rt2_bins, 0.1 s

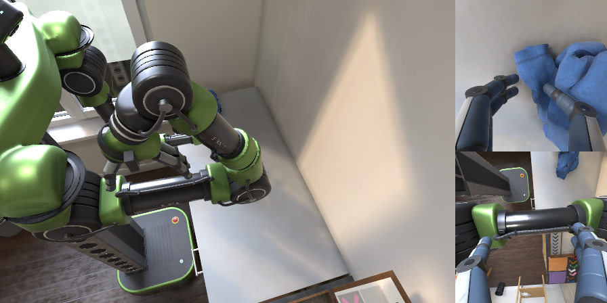R 254 -227 1485, 0 0 -100, 100 0 0, 126, tips 0 -75 146, 12 74 147, -12 74 147. L 509 143 829, 0 0 -100, 87 -50 0, 39, tips 0 29 146, 12 -28 147, -12 -28 147. Base. Camera 342 -490 1925, 15 54 -83, 97 -25 1

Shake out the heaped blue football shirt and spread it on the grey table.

0 128 128 128 128 128 128 0 128 128 128 128 128 128 128 128 128 128 128 126 128 128 128 173 128 128 128 128 128 128 128 128 128 128 128 128
